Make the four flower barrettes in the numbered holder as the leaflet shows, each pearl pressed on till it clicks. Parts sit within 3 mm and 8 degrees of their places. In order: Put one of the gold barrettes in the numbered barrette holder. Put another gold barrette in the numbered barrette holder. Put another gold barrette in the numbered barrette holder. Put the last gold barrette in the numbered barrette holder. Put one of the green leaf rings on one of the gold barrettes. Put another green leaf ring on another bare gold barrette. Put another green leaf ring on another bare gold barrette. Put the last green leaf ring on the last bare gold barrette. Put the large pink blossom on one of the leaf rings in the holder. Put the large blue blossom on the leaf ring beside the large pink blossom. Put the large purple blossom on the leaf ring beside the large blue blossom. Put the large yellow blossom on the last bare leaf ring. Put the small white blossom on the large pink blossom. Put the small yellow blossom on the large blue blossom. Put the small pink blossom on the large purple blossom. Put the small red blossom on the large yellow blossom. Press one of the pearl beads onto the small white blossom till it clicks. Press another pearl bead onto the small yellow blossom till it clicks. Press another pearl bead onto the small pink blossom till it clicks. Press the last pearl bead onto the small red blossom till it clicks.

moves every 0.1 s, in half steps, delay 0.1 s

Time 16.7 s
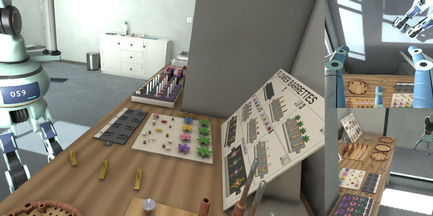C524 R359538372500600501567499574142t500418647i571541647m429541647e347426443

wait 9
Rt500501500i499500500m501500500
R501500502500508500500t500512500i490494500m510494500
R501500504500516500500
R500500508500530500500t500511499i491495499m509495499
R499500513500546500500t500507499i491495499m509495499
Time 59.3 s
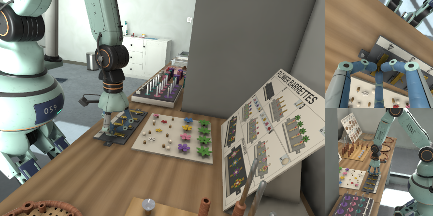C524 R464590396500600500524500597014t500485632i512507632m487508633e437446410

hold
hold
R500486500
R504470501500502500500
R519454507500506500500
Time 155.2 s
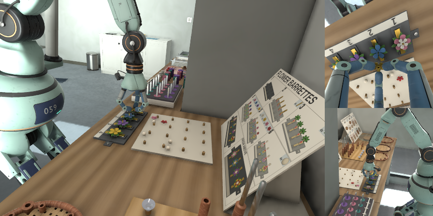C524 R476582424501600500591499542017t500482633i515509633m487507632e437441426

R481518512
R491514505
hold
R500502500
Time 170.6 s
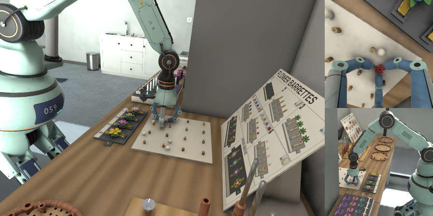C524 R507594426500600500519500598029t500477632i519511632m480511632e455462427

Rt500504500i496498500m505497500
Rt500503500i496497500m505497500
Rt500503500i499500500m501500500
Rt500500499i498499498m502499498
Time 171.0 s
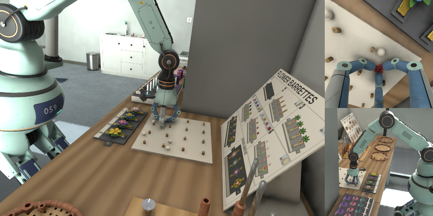C524 R507594426501600500519500598019t500483633i516508633m485509633e455462427

Rt500502497i495498496m505498496
hold
Rt500501499
hold
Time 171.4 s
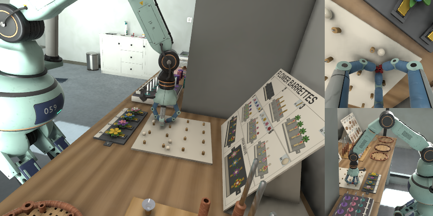C524 R507594426500600500519500598018t500484631i515508632m485508632e455462427

hold
R500490500
R500478500i495499498
R499460498
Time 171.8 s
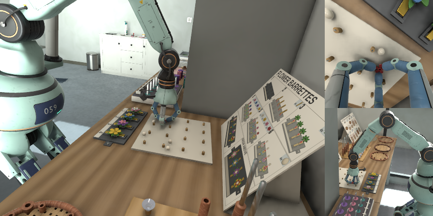C524 R507593426501600500519500598018t500484631i515508632m485508632e454461427

R495446497
R479448485
R458460470
R436476452501502502500
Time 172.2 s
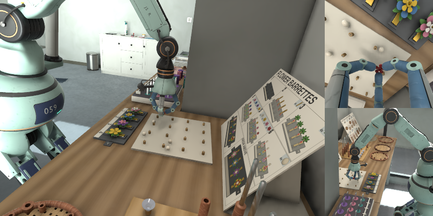C524 R504583424501600500519500598018t500484631i515508632m485508632e449454427

R418488440
R410496434498504501500
R408500435498504501500
R408502435
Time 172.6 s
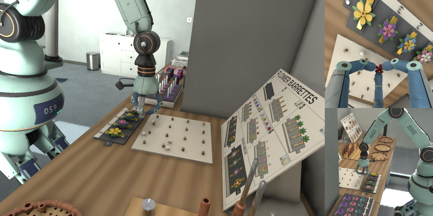C524 R486580411501600500521500598018t500484631i515508632m485508632e440445421

R411504436501504502500
R421510444
R440514457
R463516473
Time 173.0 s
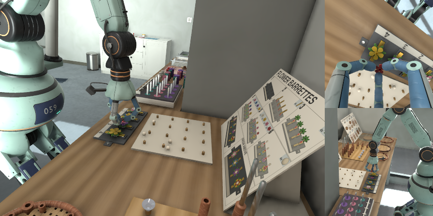C524 R468582398501600501523499597018t500484631i515508632m485508632e433441414

R479518485498502501500
R492514494
R498508499
hold
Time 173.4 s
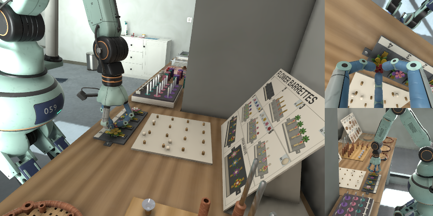C524 R464585395500600500524500597018t500484631i515508632m485508632e433442411

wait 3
Rm506499497
Ri494499497
Rt500500501
hold
hold
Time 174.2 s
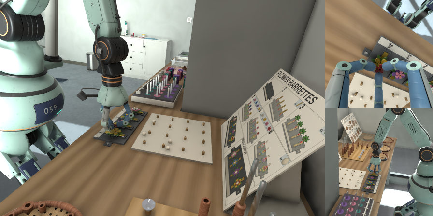C524 R464585395500600500524500597018t500484631i515508632m485508632e434442411

R500504500
R500508500
R502510501
R505508503
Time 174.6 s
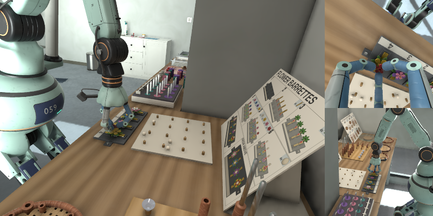C524 R464586395500600500524500597018t500484632i515508632m485508632e434443410

R504506501
R500506500
hold
R500502500
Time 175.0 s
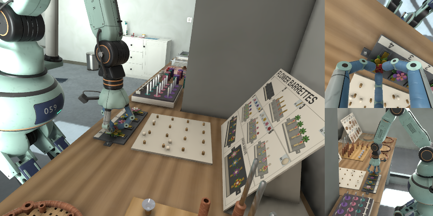C524 R465588395500600500524500597018t500484632i515508632m485508632e435444410

hold
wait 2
R500504500500498500500
R500508500
hold
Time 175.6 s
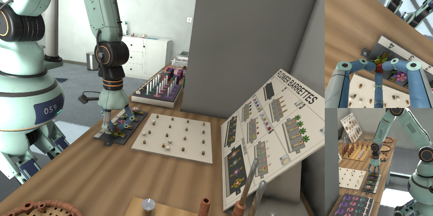C524 R465588395500600500524500597018t500484632i515508632m485508632e436444410

Ri496499498m504499498
Ri498500499m501500499
Rt500499500i501501500m499501500
Rt500496500i503502500m497502500
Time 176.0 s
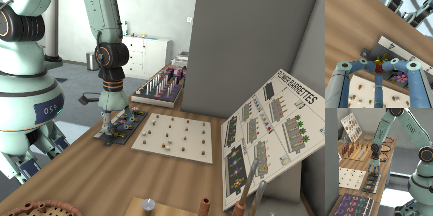C524 R465589395500600500523500597018t500484632i515508632m485508632e436445410

Rt500494500i505503500m495503500
hold
Rt500497500
hold
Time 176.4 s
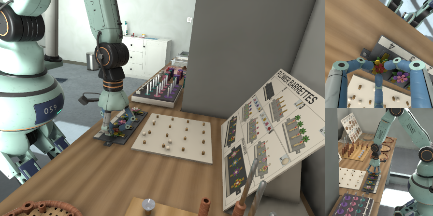C524 R465589395500600500523500597029t500478632i520511632m480511632e436445410

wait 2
R500488500
R502474501500502500500
R517460514500510500500
R534458532500522500500t500503500i497499500m503499500
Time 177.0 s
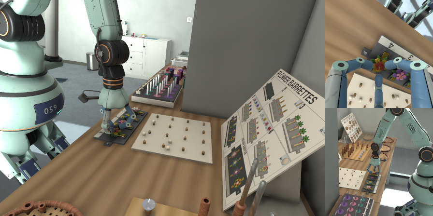C524 R465586396500600500524500597030t500477632i520511632m480511632e434443411

R561470553500538500500t500503499i497499499m503499499
R583488572502550499500t500502500i497499500m503499500
R591500578502556499500t500501499i499499499m502499499
R590502580502558499500t500499501i501500501m499500501
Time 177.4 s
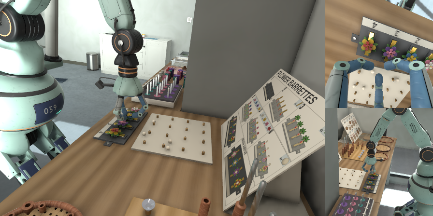C524 R477580406500600499548500588025t500480632i518510632m482510632e435441418

R579506571502554499500t500501500i498499499m502499499
R565512558502546499500t500503499i495497498m505497498
R542518536502528499500t500501500i499500500m501499500
R522520519t500499501m499501502
